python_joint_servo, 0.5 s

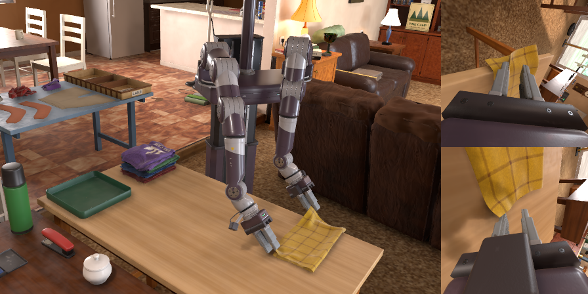R joints 9 98 20 42 -62 -32 -64, 592 -167 841, 59 38 -71, 61 37 70, 27. L joints -35 75 68 32 72 -42 -97, 424 106 840, 60 36 -72, 61 38 70, 23. Torso joints 950. Base. Camera 1591 -795 1711, -84 36 -40, 37 93 5
right.servo_j([0.156, 1.707, 0.356, 0.738, -1.074, -0.560, -1.117])
right.gripper.move(0.027)
left.servo_j([-0.616, 1.305, 1.189, 0.557, 1.249, -0.740, -1.687])
left.gripper.move(0.023)
torso.move(0.950)
base.move(0.000, 0.000, 0.000)

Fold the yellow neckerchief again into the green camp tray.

right.servo_j([0.186, 1.549, 0.479, 0.848, -1.014, -0.606, -1.223])
left.servo_j([-0.678, 1.178, 1.262, 0.639, 1.280, -0.752, -1.650])
left.gripper.move(0.027)
